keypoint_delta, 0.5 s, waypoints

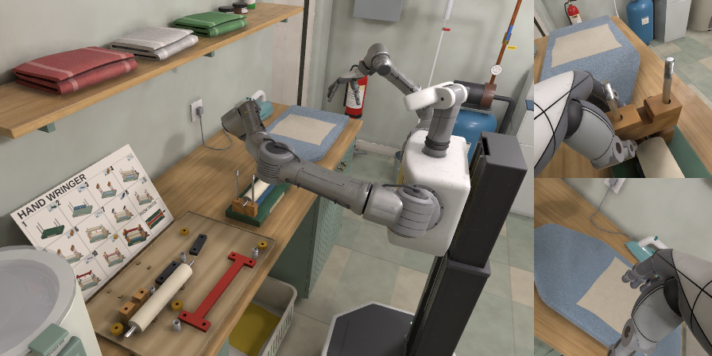R 352 642 1626, 0 100 0, -93 0 35, 104, tips 9 -10 133, 25 112 135, 7 113 135, -11 113 131. L 26 784 1336, 33 92 -22, -44 -6 -90, 19, tips 16 -34 133, 26 -70 135, 7 -67 135, -12 -46 60. Base. Camera 1747, 1 54 84, 100 -3 0

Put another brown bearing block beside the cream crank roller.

R500500500500500500500499500 L499520500510501516493499482t502480493i498511497m499508496r500500500 B500500500
